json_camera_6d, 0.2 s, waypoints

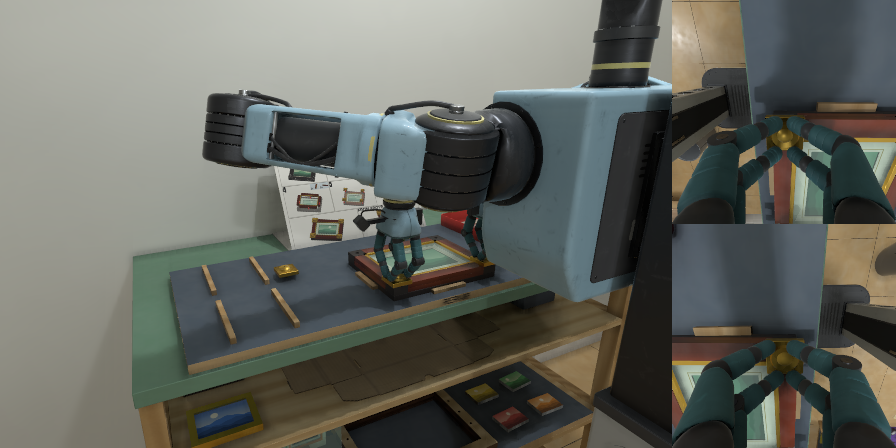R 318 60 910, 2 95 32, 40 29 -87, 10, tips 19 -16 129, 19 10 128, -19 10 128, -19 -8 127. L 118 94 825, 2 95 31, -41 -28 87, 3, tips 19 10 128, 19 -9 128, -19 -9 128, -19 11 128. Base. Camera 416, -2 -95 -31
{"right": {"position": [0.318, 0.060, 0.910], "rotation": [0.914, -0.150, 0.377, 0.405, 0.287, -0.868], "gripper": 0.010, "thumb": [0.019, -0.016, 0.129], "index": [0.019, 0.010, 0.128], "middle": [-0.019, 0.010, 0.128], "ring": [-0.019, -0.008, 0.127]}, "left": {"position": [0.118, 0.094, 0.825], "rotation": [-0.913, 0.144, -0.381, -0.407, -0.276, 0.871], "gripper": 0.003, "thumb": [0.019, 0.010, 0.128], "index": [0.019, -0.009, 0.128], "middle": [-0.019, -0.009, 0.128], "ring": [-0.019, 0.011, 0.128]}, "base": [0.000, 0.000, 0.000]}

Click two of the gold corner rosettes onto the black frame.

{"right": {"position": [0.310, 0.044, 0.921], "rotation": [0.915, -0.144, 0.378, 0.403, 0.271, -0.874], "gripper": 0.045, "thumb": [0.019, -0.033, 0.131], "index": [0.019, 0.033, 0.131], "middle": [-0.019, 0.032, 0.131], "ring": [-0.019, -0.033, 0.131]}, "left": {"position": [0.103, 0.079, 0.829], "rotation": [-0.912, 0.141, -0.385, -0.409, -0.269, 0.872], "gripper": 0.047, "thumb": [0.019, 0.033, 0.132], "index": [0.019, -0.033, 0.131], "middle": [-0.019, -0.033, 0.131], "ring": [-0.019, 0.033, 0.131]}, "base": [0.000, 0.000, 0.000]}
